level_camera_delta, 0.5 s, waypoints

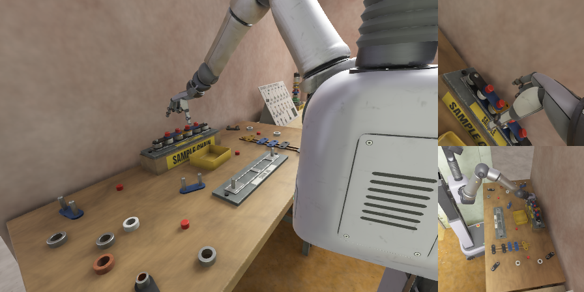R -160 170 709, -21 98 6, -86 -22 46, 61, tips 13 -11 103, 13 89 104, 5 37 63, -9 34 55. Base. Camera 340, -2 38 93, 100 6 0

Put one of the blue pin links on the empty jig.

R439496337492501491501t500500500i501500500m500500500r500500500 B500500500
